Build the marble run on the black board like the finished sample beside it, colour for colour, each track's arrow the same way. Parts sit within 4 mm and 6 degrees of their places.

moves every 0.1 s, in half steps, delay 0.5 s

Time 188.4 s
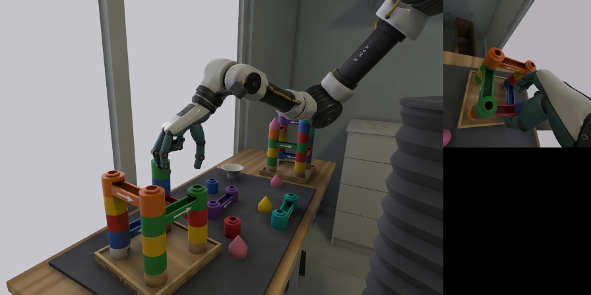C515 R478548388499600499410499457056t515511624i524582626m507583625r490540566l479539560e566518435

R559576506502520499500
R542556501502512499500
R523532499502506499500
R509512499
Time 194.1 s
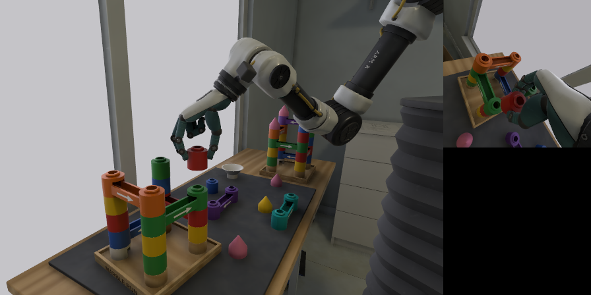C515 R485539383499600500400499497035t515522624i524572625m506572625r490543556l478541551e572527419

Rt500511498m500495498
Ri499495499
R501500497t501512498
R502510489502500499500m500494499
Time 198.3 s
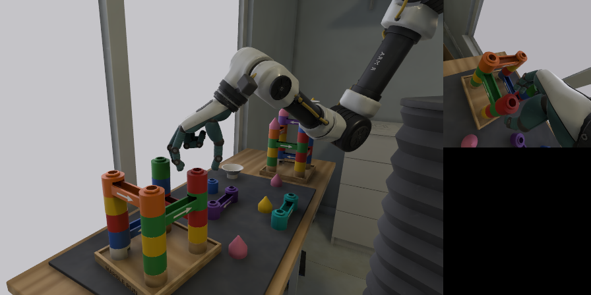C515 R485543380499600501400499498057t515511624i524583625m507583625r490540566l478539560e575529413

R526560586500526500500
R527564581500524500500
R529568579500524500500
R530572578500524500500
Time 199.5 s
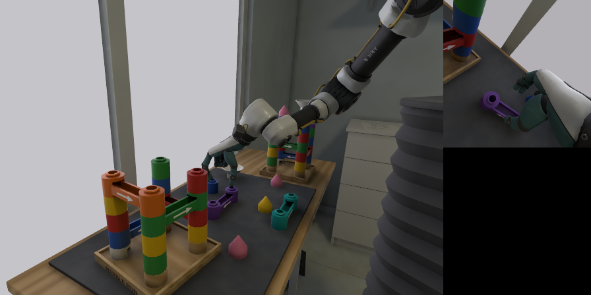C515 R497574430500600500410500544057t515511624i524583625m507583625r490540566l478539560e589511457

hold
R501498497
hold
R501512497500502500500t500505500i500495500m499495500
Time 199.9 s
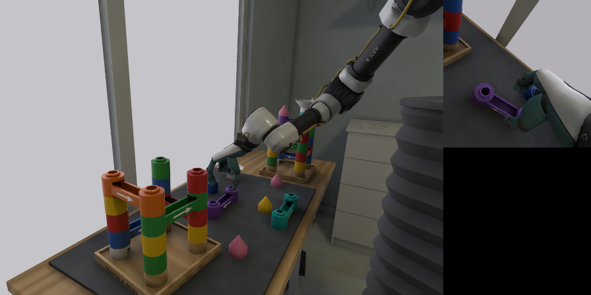C515 R499578434500600500412500548057t515511624i524583625m507583625r490540566l478539560e592511458

R498540497
R499556496t500505500i500495500
R501556497t500504500i500498500m500499500
R501540497t500510499i499496500m500496500r500500498l500500498
R501530497t500502500i500499500m500499500r500500499l501500500
R501518497t500498500r500500501
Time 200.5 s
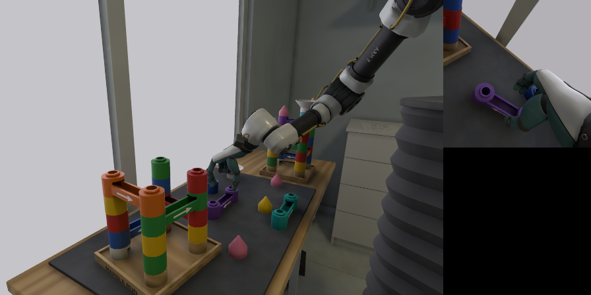C515 R499580434500600500412500548052t515513624i524580625m506580625r490540566l478539560e592511457

R500510500i500502500r500500501l500500501
R499504498
hold
hold
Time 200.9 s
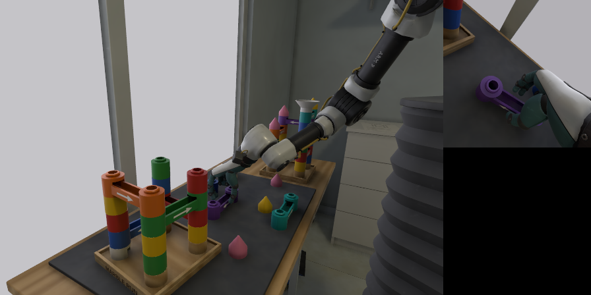C515 R499591434500600500413500548040t515521624i524576625m506576625r490540565l478539559e594518449

hold
Rt500512500i500489500m500489500
hold
Rt500504500i500495500m500496500
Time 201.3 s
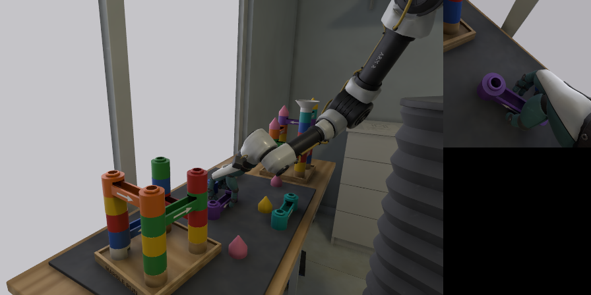C515 R499593434500600500413500548045t515517624i524577625m506577625r490540566l478539560e594520447

Rt500507498i500498499m500498499r500500499l501500499
Rt501518495i499493498m500493497r500500497l501500497
Rt503529490i498487496m500487495
R501488497i498486496m500487495r500500497
R501470497t503527490i498484496m499485495r500500497l501500498
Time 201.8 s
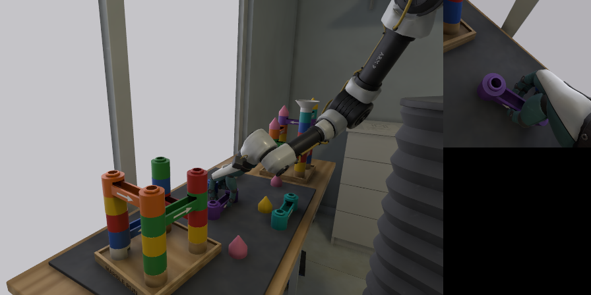C515 R499593434500600500413500548028t515525625i524569625m506569625r490540566l478539560e594520447

R499440498l501500498
R496410498i499485496r500500497l500500498
R490390492t502525491i499486496m500487495r500500497l500500498
R480380484t502523492i499488497m500489496l500500498
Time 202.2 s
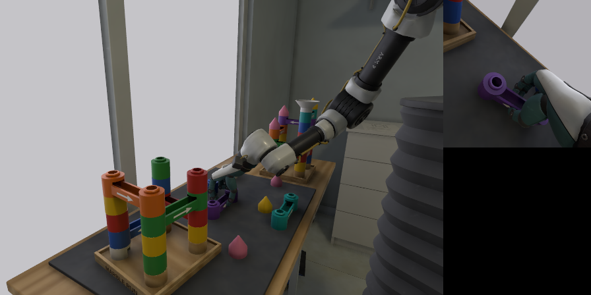C515 R499593434500600500413500548025t515528624i523569625m506569625r490540563l479539557e594520447

R472380475t502521493i499489497m500490496r500501498l500501498
R463382469t502519494i499490497r500501498l500501498
R454388463t501518495m500491497
R444392455500502500500i499491498r500501499l500501499
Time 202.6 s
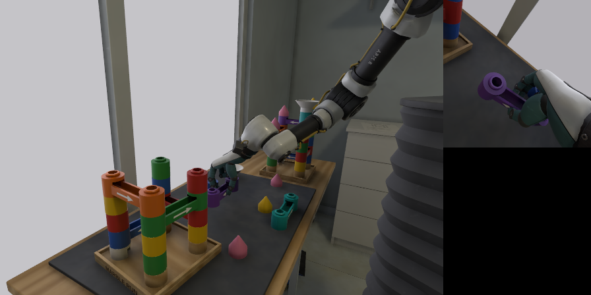C515 R499581434500600500413500549025t515528624i523568625m505568625r490540560l479539555e593515454

R436406451t501518495
R433420446500504500500m500492497r499501499l500501499
R429434444500504500500
R424446435500506500500
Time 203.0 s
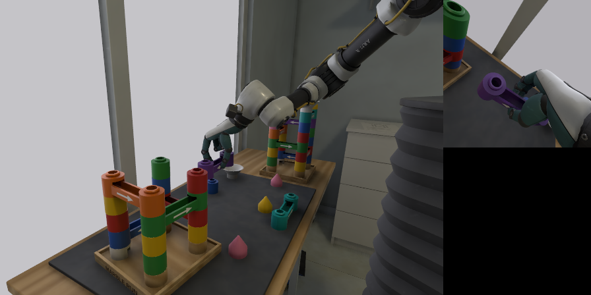C515 R493558430500600500413500549025t515528624i524568625m506568625r490541557l479540552e581499465

R418454430501506502500t502517495i499492498r500502499
R412466421501508502500
R409474421501510502500
R412484421501510502500t502518495i499491498
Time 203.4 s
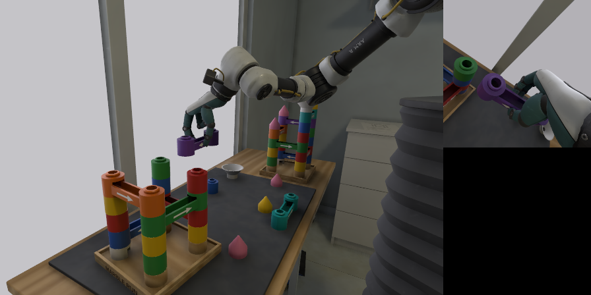C515 R481540420500600500414500550026t515527624i524568625m506568625r490542556l478541551e570504456

R422492429501510502500m499491497
R443496447501508502500
R464496467
R484496487
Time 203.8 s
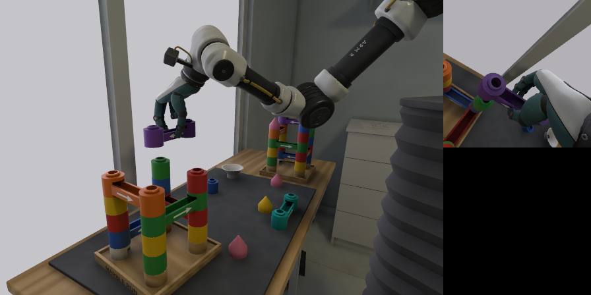C515 R464532406501600500416501554026t515527624i524568625m507568625r490543555l478542551e556516424

R496498498499502503500
R503498501
hold
hold
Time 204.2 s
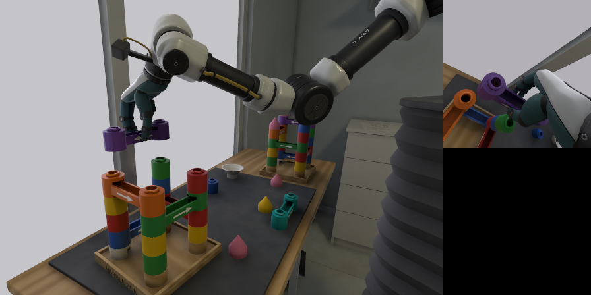C515 R449531393501600500419501559026t516527624i524568625m506568625r490543555l478542551e544510399

hold
R503496501
R504494502
hold
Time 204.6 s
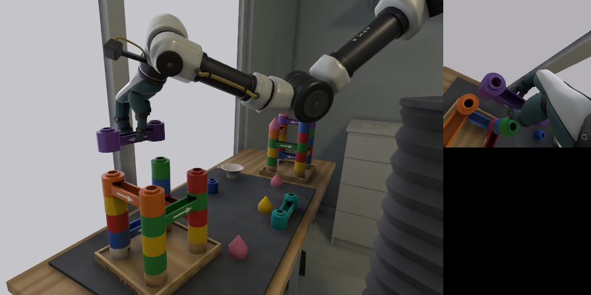C515 R448532393500600500420500560026t516527624i524568625m506568625r490543555l478542551e543508396

hold
hold
R512508482501500502500
R522522464
R526534456501500502500
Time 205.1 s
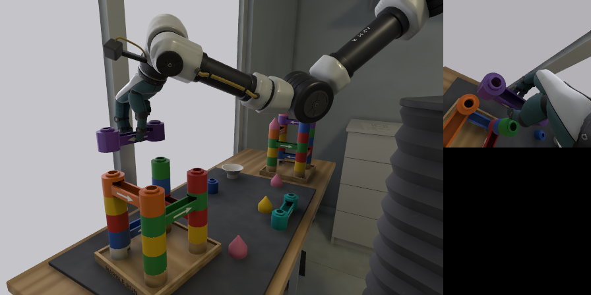C515 R448531393500600500420500560026t516527624i524568625m506568625r490543555l478542551e543508396

R520530465499500503500
R513528480
R504520492
R503514501
R503510501t500517495
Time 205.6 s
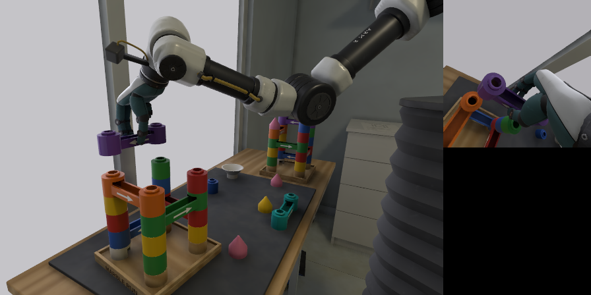C515 R450534390500600500420500560026t516527624i524568625m506568625r490543555l478542551e545510394

R504506499
R503504498
hold
hold
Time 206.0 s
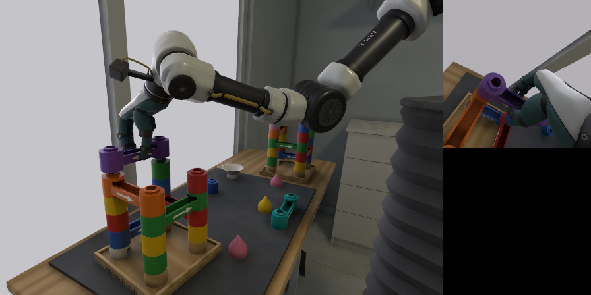C515 R452540385499600500420499560026t516527624i524568625m506568625r490543555l478542551e548513392

R503496501
hold
hold
Rt501509498i499495499m500496499
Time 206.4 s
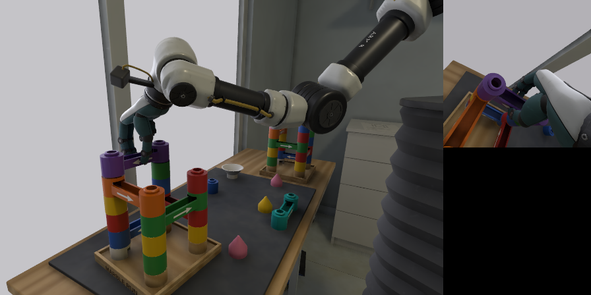C515 R452542385499600500420499560026t515527624i524568625m506568625r490543555l478542551e548513392

Rt500499500i500499500m500499500
Rt500498500i500502500m500502500
Rt500496500i500504500m500504500
Rt500490500i500511500m500511500r500499502l500499501
Rt500485500i500513500m500513500r500496503l501498505
Rt500489500i500509500m500509500r500499505l500499504
Rr500499504l501498504
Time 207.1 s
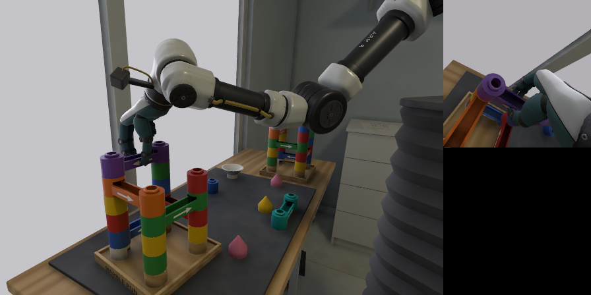C515 R452543385499600500420499560028t515525624i523569625m506569625r490543555l478542551e548514392

Rr500500506l501499505
Rr500499505
Rr500500504
Rr500500502
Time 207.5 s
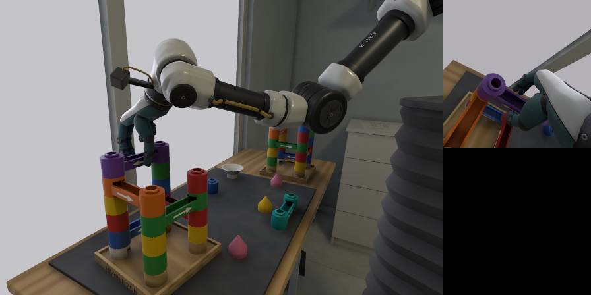C515 R452543385499600500420499560051t515514624i524580626m506581625r490541558l478540553e548514392

hold
hold
R503486498
R503468498
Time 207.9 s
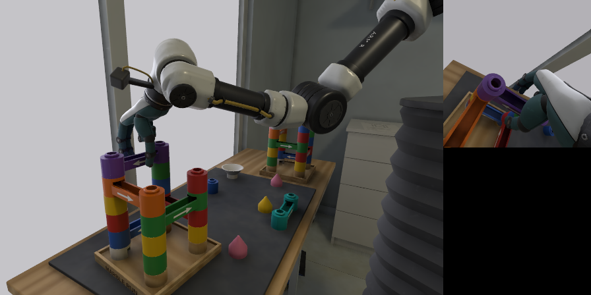C515 R452543385499600500420499560056t515511624i524582625m506582625r490540565l479539559e548514392

R504448502
R508434509
R523442531
R542462561
R560492587
R566510603500502500500
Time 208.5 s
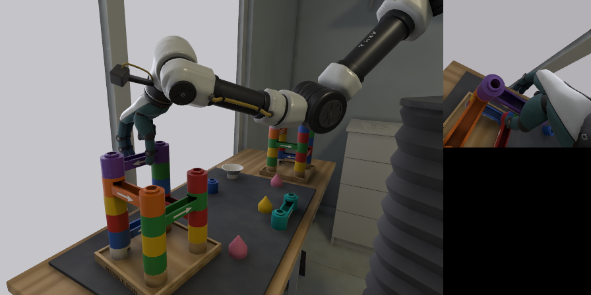C515 R452541385499600500420499560056t515511624i524582625m506582625r490540566l479539559e548513392

R564528604
R560538602
R555546598
R551552596
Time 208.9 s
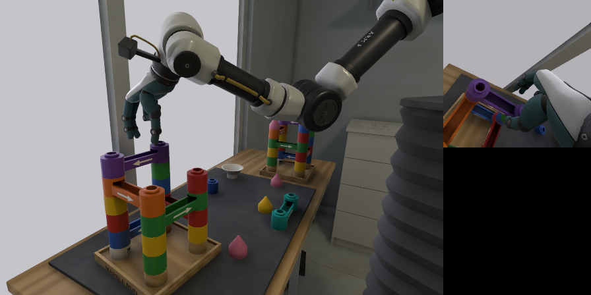C515 R456531391498600500420499560056t515511624i524582625m506582625r490540566l479539559e548514398

R547560593501502497500
R543566591
R541570591
R540574589
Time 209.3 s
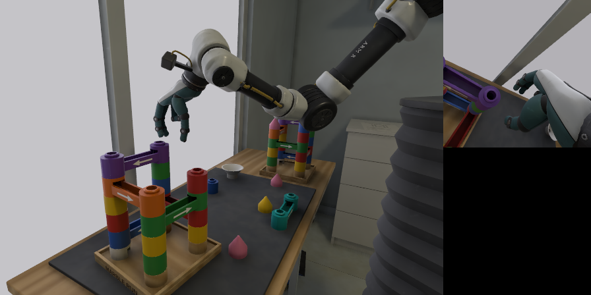C515 R468536411498600500420499560056t515511624i524582625m506582625r490540566l479539559e558517426

R537578588
R536580587500502500500
R531578583
R529574577
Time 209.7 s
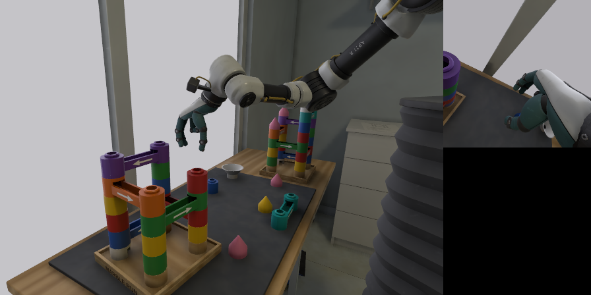C515 R477548430499600500421499561056t515511624i524582625m506582625r490540566l479539559e569506454

R525564563
R518546546
R509526525
R504508509
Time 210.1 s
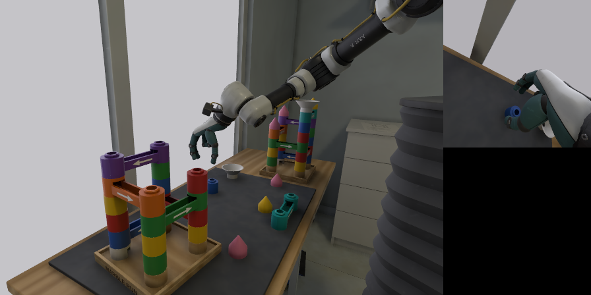C515 R484564448499600500421500561056t515511624i524582625m506582625r490540566l479539559e576493467

hold
hold
hold
hold
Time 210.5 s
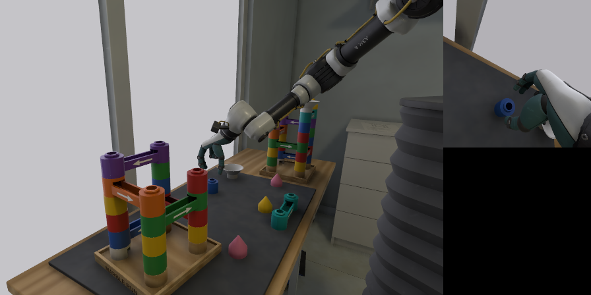C515 R489577462499600500421500562056t515511624i523582625m506582625r490540566l479539559e581495468

hold
R498496497
hold
R499496496
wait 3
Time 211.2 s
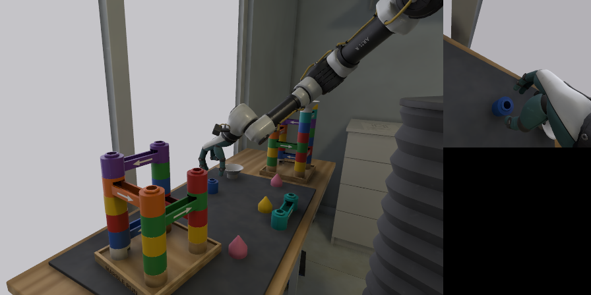C515 R490578463499600500421499562056t515511624i523582625m506582625r490540566l479539559e581496468

R499516498
R500534500
R501546497
R501542497502500499500
R502532496
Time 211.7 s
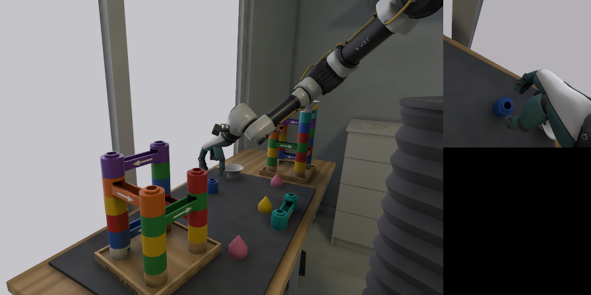C515 R489578463499600500421499562056t515511624i523582625m506582625r490540566l479539559e581496467

R501522497
R501514497
R501508497
hold
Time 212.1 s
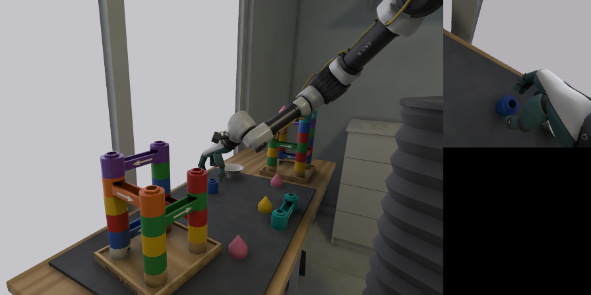C515 R489585463500600500421500562056t515511624i523582625m506582625r490540566l479539559e583503463

hold
hold
Rt500506500i500494500m500494500
Rt500502500i500498500m500497500
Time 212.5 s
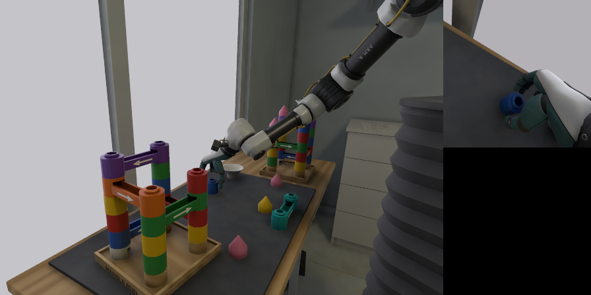C515 R489590463500600500421500562056t515511624i523582625m506582625r490540566l479539559e583509458

Rt501510499i500496499m500496499r500500499l500500499
Rt500504500i500495500m500496500r500500501l500500501
Rt500504500m500495500
Rt500503500i500496500r500500501l500500501
Ri500495500m500496500
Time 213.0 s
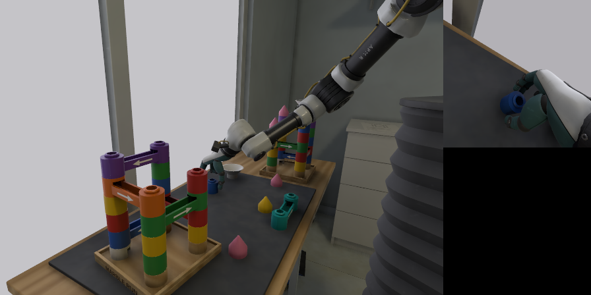C515 R489591463500600500421500562051t515513624i524579626m506579625r490540566l479539559e583509457

Rt500504500m500496500
Rt500507499m500497499r500500499l500500499
Rt501519496i499492498m500493498r500500497l501500497
R500494500t502527493i499488497m500489496
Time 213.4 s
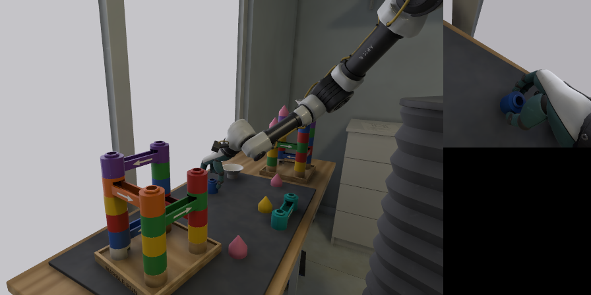C515 R489591463500600500421500562041t515518624i523574625m506574625r490540566l479539560e583509457

R500478500t502523494i499489497m500490497r500500497l501501497
R499460496i499488497m500488496r500500497l501500497
R499440477500496500500t502519496i498489498m500489497r500500497l501500497
R499430455500492500500t502517496i498490498m500490497r500500497l500500498
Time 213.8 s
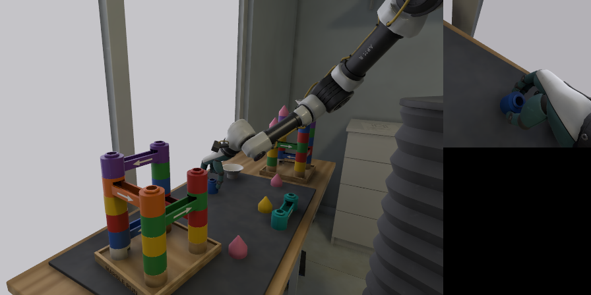C515 R489591463500600500421500562037t515520624i524572626m506572625r490540566l479539560e583509457

R498424427500488500500t502516497i498492499m500491498r500500497l500500498
R495422410500486500500t502514497i499493498m500493498l500501498
R495424398499482498500t501512498m500494499r500501497
R495424395499480498500t501511498i499494499l500501499
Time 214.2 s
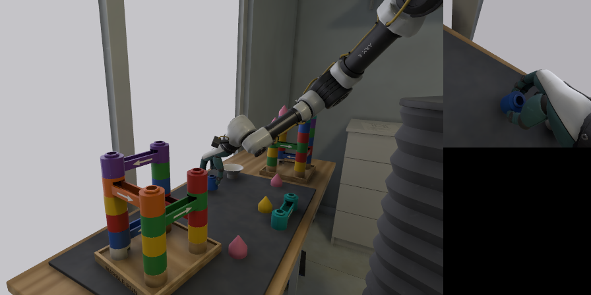C515 R489586463500600501421500562034t515522624i524571625m506572625r490540562l479539556e583507460

R494426393499480498500t501510498i499495499m500495499l500501499
R494428393500482500500r499501499l500501499
R494430393500482500500
R496430392500480500500r499501499l500501499
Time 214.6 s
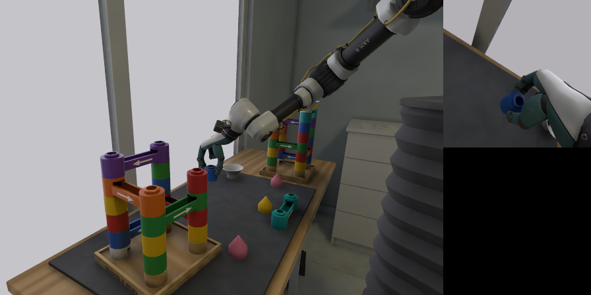C515 R489572448499600500416499555035t515521624i524571625m506572625r491540559l479540553e581498466

R493430392500480500500t501512498r500502499
R493432392500480500500
R493430392500480500500
R494430393500478500500
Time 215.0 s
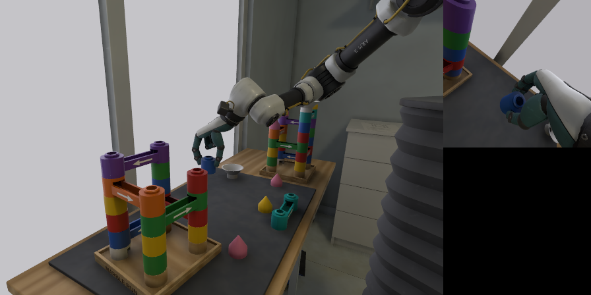C515 R488558428500600500410500543036t516521624i524571625m506572625r490541557l479541552e578501463

R495432398500480500500
R494440408502482499500
R497454430502486499500
R498468453500490500500
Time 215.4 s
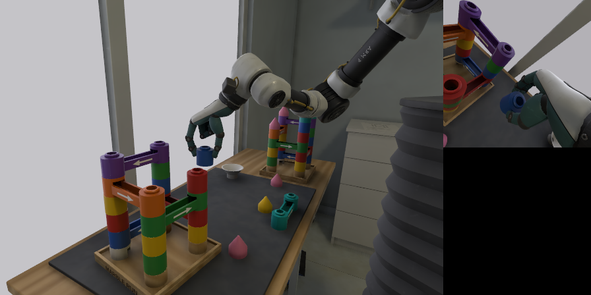C515 R487544407500600500405500531035t516521624i524571625m506572625r490543556l478542551e576516446

R502482477
R502492492
hold
hold
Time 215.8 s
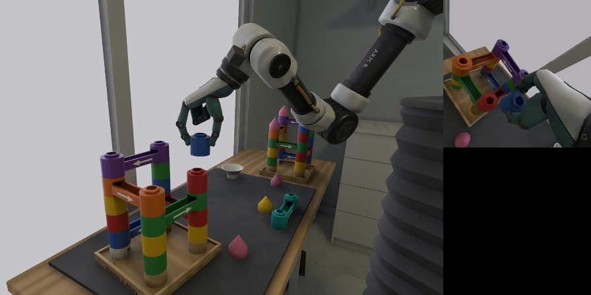C515 R485532387500600500402500518035t516521624i524571625m506572625r490543556l478542551e570526419

hold
hold
hold
R504498499
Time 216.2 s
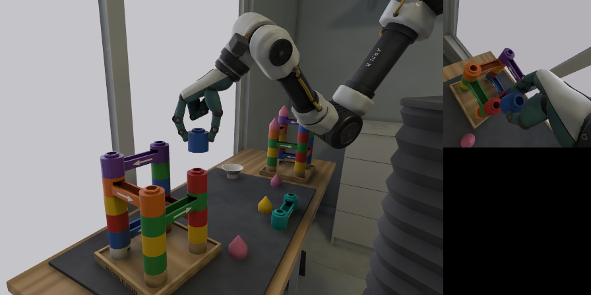C515 R485529383500600500401500515035t516521624i524571625m506572625r490543556l478542551e568526410

hold
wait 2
R499508488502500499500
R498522479505500497500
R498532475
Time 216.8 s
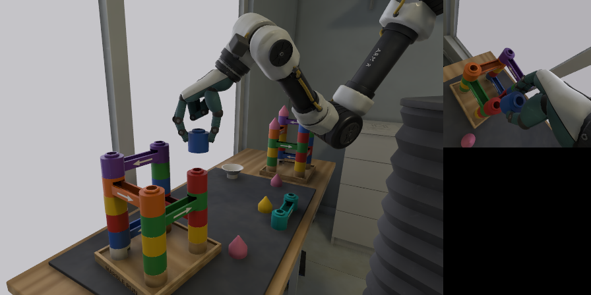C515 R485529383500600500401500515035t516521624i524571625m506572625r490543556l478542551e568526410

R498532479504500499500
R501528490
R502522496t500512498m500494498
R503516501
R502512499
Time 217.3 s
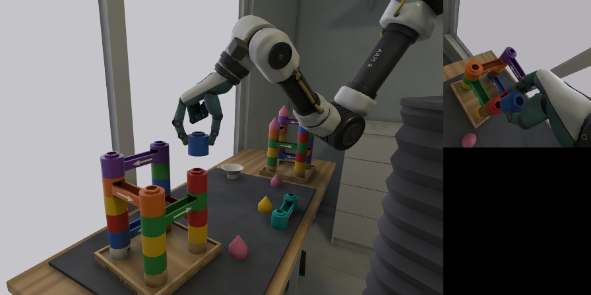C515 R485531382501600501401501515035t516521624i524571625m506572625r490543556l478542551e569527407

R503508498
R503506498
hold
hold
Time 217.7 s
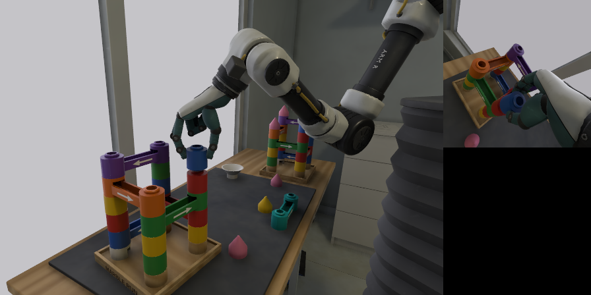C515 R485538379501600503401501515035t516521624i524571625m506572625r490543556l478542551e572528403

Rt500509499i500496500m500496499
Rt500503500i500499500m500498500
Rt500499500i500501500m500501500
Rt500497500i500503500m500503500
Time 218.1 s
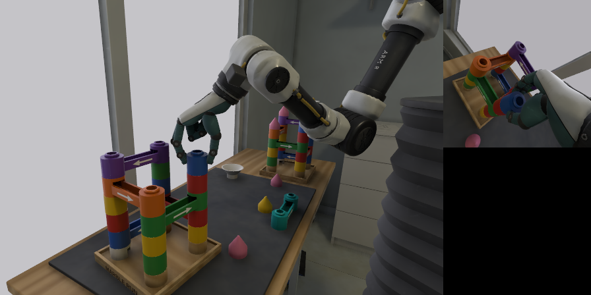C515 R485540379501600503401501515035t515521624i524571625m506572625r490543556l478542551e573529403

Rt500495500i500505500m500505500
Rt500490500i500510500m500511500r500498504l500498504
Rt500493500m500508500r500499503l500499503
Rr500498507l501498506
Rr500500504
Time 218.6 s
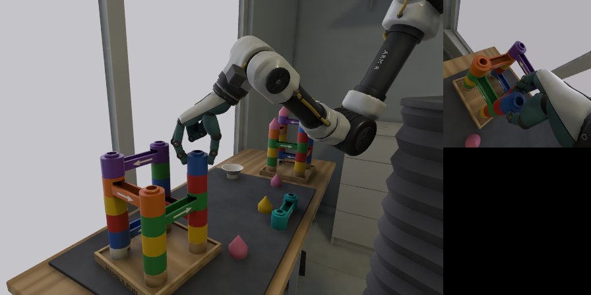C515 R485540379501600503401501515037t515520625i524572625m506572625r490543556l478542551e573529403

Rr500500504l500500503
Rr500500502l500500502
Rr500500502l500500502
hold
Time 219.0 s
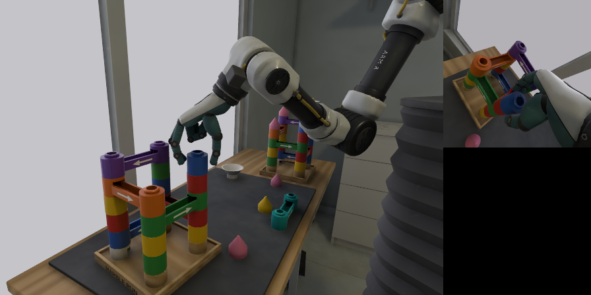C515 R485540379501600503401501515055t515511625i524581626m506582625r490542559l478540553e573529403

Rt500501500r500499501
R501494497r500499501
R502478499
R503460501
R504448507500506500500r500500501
